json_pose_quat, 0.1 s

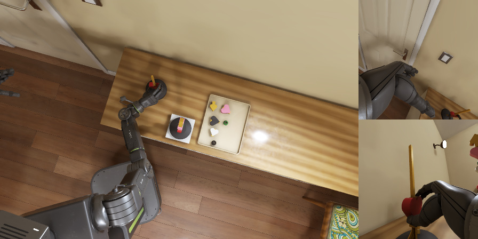R 530 -415 92, 70 -61 -37, -29 -72 63, 46, tips 13 10 104, 20 69 105, 6 68 105, -9 36 47, -18 35 43. L 564 39 490, 2 -85 -53, -97 -15 20, 81, tips 13 10 103, 18 -89 104, 3 -89 105, -11 -90 102, -24 -88 86. Base. Camera 192 -432 1357, 12 -4 -99, -27 -96 1
{"right": {"position": [0.530, -0.415, 0.092], "rotation": [0.374, 0.828, 0.014, 0.417], "gripper": 0.046, "thumb": [0.013, 0.010, 0.104], "index": [0.020, 0.069, 0.105], "middle": [0.006, 0.068, 0.105], "ring": [-0.009, 0.036, 0.047], "little": [-0.018, 0.035, 0.043]}, "left": {"position": [0.564, 0.039, 0.490], "rotation": [0.379, 0.694, -0.532, 0.303], "gripper": 0.081, "thumb": [0.013, 0.010, 0.103], "index": [0.018, -0.089, 0.104], "middle": [0.003, -0.089, 0.105], "ring": [-0.011, -0.090, 0.102], "little": [-0.024, -0.088, 0.086]}, "base": [0.000, 0.000, 0.000]}

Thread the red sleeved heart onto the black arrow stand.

{"right": {"position": [0.530, -0.416, 0.090], "rotation": [0.373, 0.829, 0.014, 0.416], "gripper": 0.049, "thumb": [0.013, 0.008, 0.104], "index": [0.020, 0.070, 0.105], "middle": [0.006, 0.070, 0.105]}}
